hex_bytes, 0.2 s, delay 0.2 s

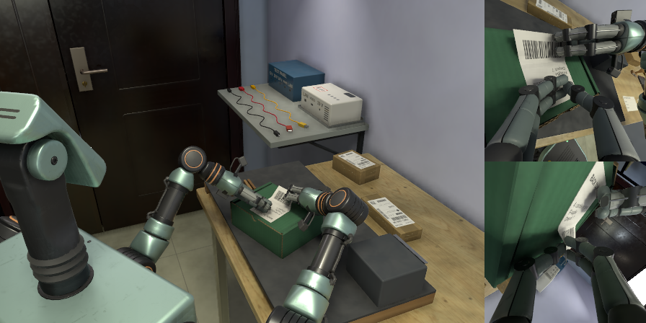R 123 621 939, -43 41 80, -73 -68 -4, 0, tips 0 -7 145, 12 6 147, -12 5 146. L 43 622 909, 81 57 -10, 20 -45 -87, 0, tips 0 5 145, 12 -4 147, -12 -4 146. Base. Camera 772, -1 47 88, 100 3 0

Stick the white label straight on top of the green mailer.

800800800800800800FFF8008008008008008008008008007FA801801800800800FFF800800800800800800800800800800800800
